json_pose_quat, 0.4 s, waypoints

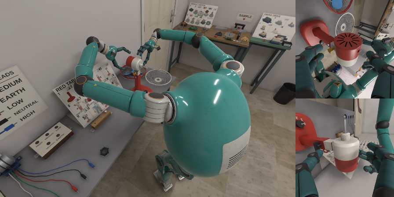R 548 26 295, -39 79 -47, -22 42 88, 102, tips 0 -60 145, 12 59 147, -12 59 147. L 574 143 302, -2 -76 -65, 27 -63 73, 100, tips 0 60 145, 12 -58 147, -12 -58 147. Base. Camera -226 452 796, 59 -37 -71, -51 -86 2
{"right": {"position": [0.548, 0.026, 0.295], "rotation": [0.115, 0.199, -0.835, -0.500], "gripper": 0.102, "thumb": [0.000, -0.060, 0.145], "index": [0.012, 0.059, 0.147], "middle": [-0.012, 0.059, 0.147]}, "left": {"position": [0.574, 0.143, 0.302], "rotation": [0.413, 0.900, 0.121, -0.068], "gripper": 0.100, "thumb": [0.000, 0.060, 0.145], "index": [0.012, -0.058, 0.147], "middle": [-0.012, -0.058, 0.147]}, "base": [0.000, 0.000, 0.000]}

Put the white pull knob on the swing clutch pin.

{"right": {"position": [0.527, -0.062, 0.270], "rotation": [0.105, 0.167, -0.757, -0.623], "gripper": 0.092, "thumb": [0.000, -0.055, 0.145], "index": [0.012, 0.054, 0.147], "middle": [-0.012, 0.054, 0.147]}, "left": {"position": [0.531, 0.227, 0.290], "rotation": [0.299, 0.953, 0.004, -0.052], "gripper": 0.101, "middle": [-0.012, -0.059, 0.147]}}
